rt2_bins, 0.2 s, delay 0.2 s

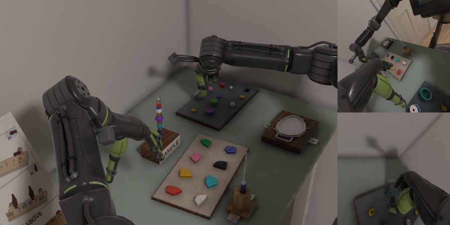R 606 -433 34, 0 1 -100, 56 -83 -1, 13, tips 18 27 106, 18 66 107, 6 43 74, -10 40 66, -22 39 59. L 499 61 172, -2 0 -100, 42 91 -1, 96, tips 15 12 123, 21 -106 124, 4 -106 125, -13 -107 122, -28 -104 102. Base. Camera 65 609 789, 44 -69 -57, -86 -52 -3

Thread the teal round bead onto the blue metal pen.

0 129 128 120 128 128 128 221 128 128 128 128 128 128 128 128 128 128 128 128 128 128 128 128 128 128 128 128 128 0 128 128 128 128 128 128 128 128 128 128 128 128 128 128 128 128 128 128
